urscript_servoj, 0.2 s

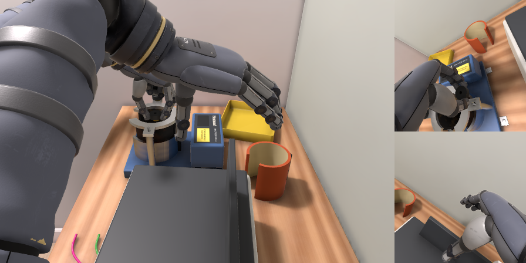R joints 93 25 -63 106 -127 95 -112, 568 -32 316, 22 14 -97, 97 5 22, 96, tips 15 -12 123, 21 106 124, 4 106 125, -13 107 122, -28 104 102. L joints 115 64 -103 135 68 -84 82, 452 235 183, 0 0 -100, -98 -19 0, 20, tips 14 -28 124, 24 -62 125, 6 -64 125, -10 -43 56, -22 -41 51. Torso joints 613. Base. Camera 515 -369 517, 5 84 -54, 100 -5 0
servoj([1.6180, 0.4417, -1.0916, 1.8445, -2.2128, 1.6567, -1.9522]) # right
rq_move(0) # right
set_thumb([0.015, -0.012, 0.123]) # right
set_index([0.021, 0.106, 0.124]) # right
set_middle([0.004, 0.106, 0.125]) # right
set_ring([-0.013, 0.107, 0.122]) # right
set_little([-0.028, 0.104, 0.102]) # right
servoj([2.0030, 1.1198, -1.7961, 2.3516, 1.1784, -1.4599, 1.4353]) # left
rq_move(202) # left
set_thumb([0.014, -0.028, 0.124]) # left
set_index([0.024, -0.062, 0.125]) # left
set_middle([0.006, -0.064, 0.125]) # left
set_ring([-0.010, -0.043, 0.056]) # left
set_little([-0.022, -0.041, 0.051]) # left
set_torso([0.613])
set_base([0.000, 0.000, 0.0000])

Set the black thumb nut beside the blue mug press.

servoj([1.6182, 0.4419, -1.0913, 1.8427, -2.2123, 1.6557, -1.9538]) # right
servoj([1.9936, 1.1767, -1.8125, 2.1965, 1.2828, -1.1822, 0.9251]) # left
rq_move(241) # left
set_thumb([0.016, -0.048, 0.118]) # left
set_index([0.023, -0.053, 0.122]) # left
set_middle([0.006, -0.054, 0.121]) # left
set_little([-0.021, -0.041, 0.052]) # left
set_base([0.000, 0.000, 0.0002])
